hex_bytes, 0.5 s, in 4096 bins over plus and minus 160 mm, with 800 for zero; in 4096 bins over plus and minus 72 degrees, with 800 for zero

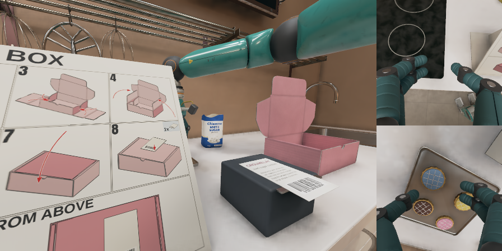R -42 125 432, 0 100 0, -57 1 -82, 65, tips 0 -42 142, 12 41 143, -12 41 143. L -468 15 -96, -28 76 59, 90 -1 44, 38, tips 0 28 145, 12 -27 146, -12 -27 147. Base. Head -46 8. Camera 1097, 0 14 99, 100 0 0

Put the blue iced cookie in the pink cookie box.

83E75E98A7E080666C7A7800800800800800800800800800800800800800800800B2E800800800800800800800800800800800800800800
